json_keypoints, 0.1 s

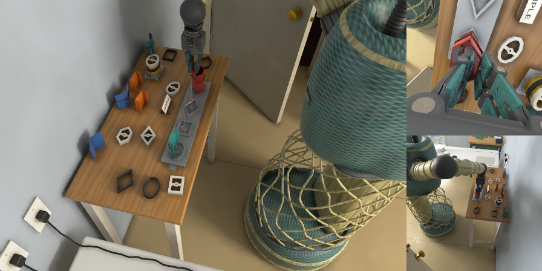R 575 -238 973, -1 1 -100, 98 -22 -2, 12. Base. Camera 539 725 1811, 0 -60 -80, -100 -1 1
{"arm": {"points": [577.1, -239.1, 1093.0, 559.6, -234.3, 973.3, 591.1, -241.3, 972.8]}, "base": [0.0, 0.0, 0.000]}

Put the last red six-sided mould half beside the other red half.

{"arm": {"points": [576.5, -238.9, 1085.7, 561.4, -234.4, 966.0, 588.2, -240.7, 965.5]}, "base": [0.1, 0.0, 0.000]}
